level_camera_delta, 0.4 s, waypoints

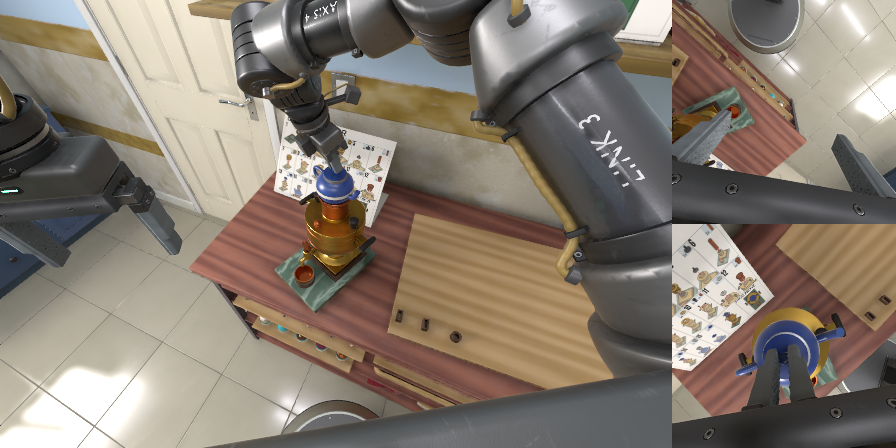R -3 365 478, 31 93 21, 57 0 -83, 11. L -242 240 167, 0 100 0, -99 0 -13, 110. Camera 1540, 0 77 64, 100 0 0

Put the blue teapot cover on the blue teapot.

R501500501500500500514 L500500501
